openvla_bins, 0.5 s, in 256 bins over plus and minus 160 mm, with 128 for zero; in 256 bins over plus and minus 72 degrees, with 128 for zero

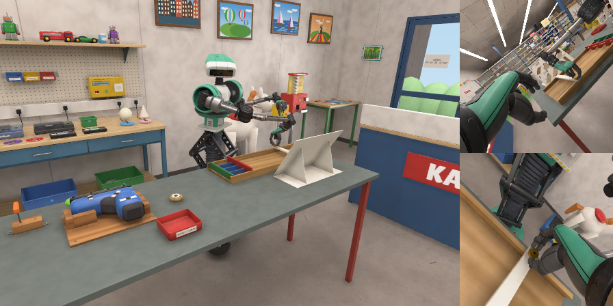R 333 -66 2098, -1 95 32, -76 -22 62, 23, tips 16 28 124, 23 66 125, 6 65 124, -10 40 65, -21 39 58. L 418 -332 2350, 8 96 -26, -15 27 95, 50, tips 15 -14 124, 24 -79 125, 6 -79 125, -10 -40 66, -21 -39 59. Base. Camera 697, 2 -94 -33

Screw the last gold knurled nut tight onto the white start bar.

128 127 128 128 165 140 69 128 128 128 129 121 128 128 130 128 128 128 128 128 128 128 128 128 128 128 128 128 133 128 128 128 128 128 128 128 128 128 128 128 128 128 128 128 128 128 128
